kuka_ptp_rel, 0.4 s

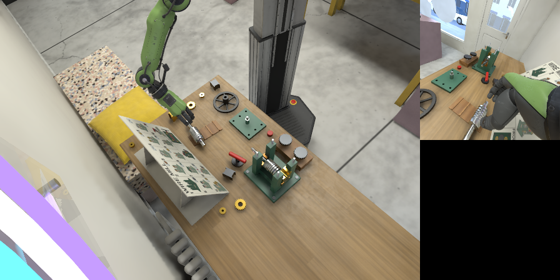R joints -58 82 52 59 74, 211 -613 163, -5 21 -98, 95 31 2, 46, tips 14 17 125, 21 77 126, 4 77 126, -12 78 121. Torso joints 897. Base. Camera 886 -692 1071, -49 11 -86, 40 91 -11

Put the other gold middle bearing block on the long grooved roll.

PTP_REL {A1 -0.95, A2 -7.91, A3 -11.31, A4 10.88, A5 -10.95}
GRIP(45.5)
